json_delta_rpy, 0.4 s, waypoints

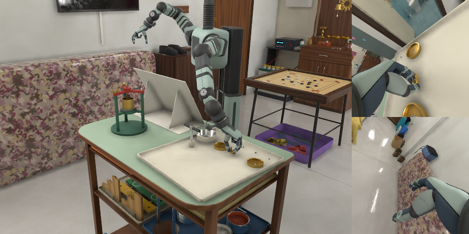R 422 -329 356, 2 0 -100, 98 -18 1, 74, tips 13 -4 105, 20 83 105, 5 83 105, -8 34 55. L 185 738 26, 1 -2 -100, 84 -54 2, 8, tips 13 -27 104, 20 -49 106, 5 -47 105, -9 -34 51. Base. Camera 708 1836 635, -23 -91 -36, -97 24 0

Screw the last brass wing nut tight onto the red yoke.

{"right": {"position": {"x": 0.0, "y": -1.2, "z": -0.2}, "rotation": {"roll": 0.1, "pitch": 0.0, "yaw": 0.0}}, "left": {"position": {"x": 68.7, "y": -78.8, "z": 119.4}, "rotation": {"roll": 0.3, "pitch": -0.3, "yaw": -9.1}, "grip": 0.00, "thumb": {"thumb_x": 1.8, "thumb_y": -13.7, "thumb_z": -4.4}, "index": {"index_x": -1.7, "index_y": 8.1, "index_z": -3.1}, "middle": {"middle_x": 0.4, "middle_y": 5.0, "middle_z": -2.2}, "ring": {"ring_x": 0.0, "ring_y": -1.0, "ring_z": -3.1}}}
